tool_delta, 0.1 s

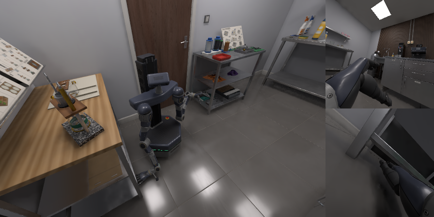R -307 1407 541, -48 85 -22, -77 -53 -35, 30, tips 56 103 74, 27 144 97, 4 153 102, -18 145 98, -40 123 85. L 429 835 1169, 39 26 -88, -73 67 -12, 96, tips 15 12 123, 21 -106 124, 4 -106 125, -13 -107 122, -28 -104 102. Base. Camera 1385, -3 62 78, 100 5 0

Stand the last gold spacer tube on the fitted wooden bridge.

R489516511494500500499i500500500m500499501r500501498l500500500 L500500500 B500500500
